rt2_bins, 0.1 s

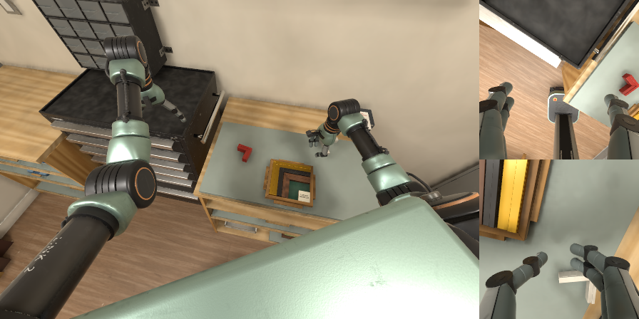R 480 -483 898, 9 0 -100, 98 -18 9, 32, tips 0 -25 146, 12 23 147, -12 24 147. L 639 92 1082, 0 0 -100, 0 -100 0, 126, tips 0 75 145, 12 -74 147, -12 -74 147. Base. Camera 121 -23 1556, 52 -17 -84, -31 -95 0

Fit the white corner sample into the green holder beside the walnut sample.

0 138 110 127 128 128 128 192 128 128 128 128 128 128 128 128 128 128 128 128 128 128 128 0 128 128 128 128 128 128 128 128 128 128 128 128
